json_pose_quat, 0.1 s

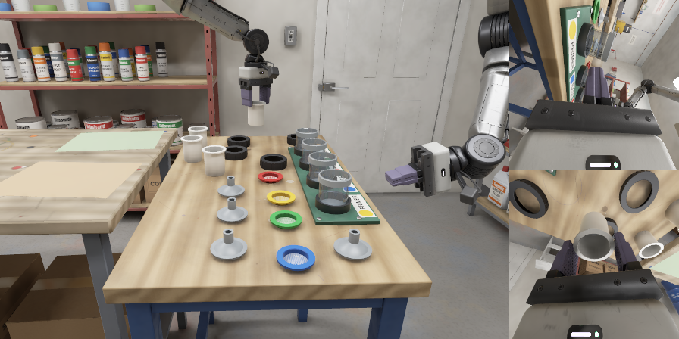R -188 -221 1017, -1 0 -100, 63 -78 -1, 60. L 237 54 932, 0 -97 -25, 0 -25 97, 0. Base. Camera 870 -251 1210, -93 2 -37, 2 100 0
{"right": {"position": [-0.188, -0.221, 1.017], "rotation": [0.002, -0.943, -0.334, 0.003], "gripper": 0.060}, "left": {"position": [0.237, 0.054, 0.932], "rotation": [0.611, 0.791, 0.003, 0.000], "gripper": 0.000}, "base": [0.000, 0.000, 0.000]}

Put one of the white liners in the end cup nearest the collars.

{"right": {"position": [-0.162, -0.175, 1.026], "rotation": [0.002, -0.943, -0.334, 0.002], "gripper": 0.059}}
